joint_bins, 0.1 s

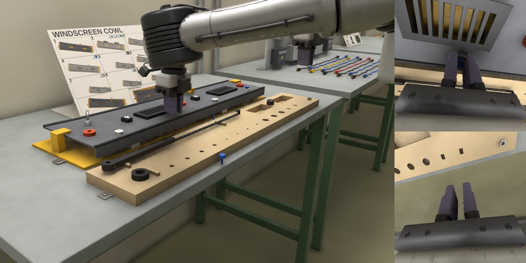R joints 79 56 -81 123 84 -93 66, 430 -240 153, 0 0 -100, 0 -100 0, 13. L joints 75 32 -89 81 78 -81 54, 599 184 45, 2 0 -100, 9 -100 0, 13. Torso joints 373. Base. Camera -137 873 344, 64 -69 -34, -73 -69 2

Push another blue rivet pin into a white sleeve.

128 128 128 128 128 128 128 36 128 128 128 128 128 128 128 77 128 128 128 128
